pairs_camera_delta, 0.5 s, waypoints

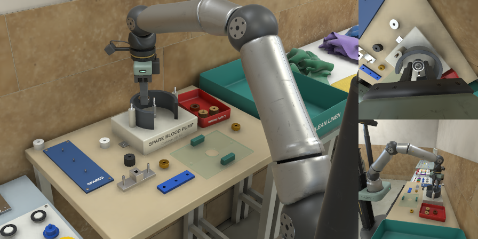R -99 -63 1251, -1 86 52, -6 -51 86, 30. Camera 710, 1 -86 -52

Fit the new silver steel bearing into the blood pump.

position x=+23 y=-31 z=-17 rotation rx=+0.5 ry=-27.6 rz=-16.6 grip=-29
